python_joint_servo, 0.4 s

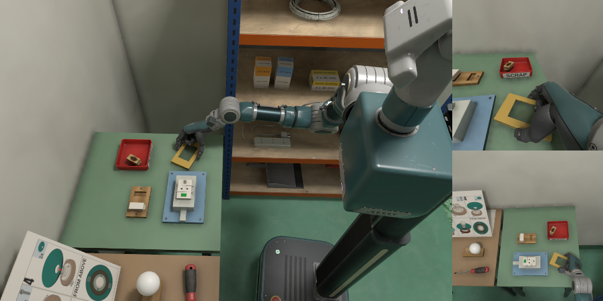R joints 0 29 -2 100 39 -50 34, 536 -225 17, 17 52 -84, 95 -32 -1, 46, tips 15 6 124, 15 89 126, 6 43 73, -10 40 66, -21 39 59. Torso joints 748. Camera 332 455 992, 6 -58 -81, -99 -13 2
arm.servo_j([-0.002, 0.509, -0.041, 1.740, 0.689, -0.877, 0.592])
arm.gripper.move(0.046)
arm.move_thumb(0.015, 0.006, 0.124)
arm.move_index(0.015, 0.089, 0.126)
arm.move_middle(0.006, 0.043, 0.073)
arm.move_ring(-0.010, 0.040, 0.066)
arm.move_little(-0.021, 0.039, 0.059)
torso.move(0.748)

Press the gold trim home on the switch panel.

arm.servo_j([0.002, 0.518, -0.033, 1.771, 0.687, -0.908, 0.612])
arm.gripper.move(0.029)
arm.move_thumb(0.017, 0.039, 0.120)
arm.move_index(0.017, 0.057, 0.123)
arm.move_middle(0.006, 0.044, 0.068)
arm.move_ring(-0.010, 0.040, 0.061)
arm.move_little(-0.020, 0.039, 0.056)
